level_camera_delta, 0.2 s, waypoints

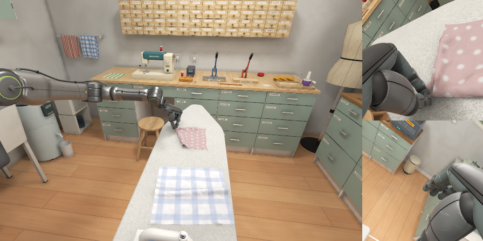R 51 -99 209, 0 100 0, 99 0 -14, 114, tips 18 -13 147, 25 124 148, 5 125 149, -15 125 145, -33 123 122. L -30 571 962, 0 100 0, -78 0 -63, 0, tips 17 -49 148, 19 -64 150, 8 -54 74, -12 -51 67, -26 -50 61. Camera 1469, 0 48 88, 100 -1 0

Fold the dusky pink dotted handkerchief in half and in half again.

R500500500500500500500 L500501500500500500505t501513499i499488500m500501509r500501506l502503506
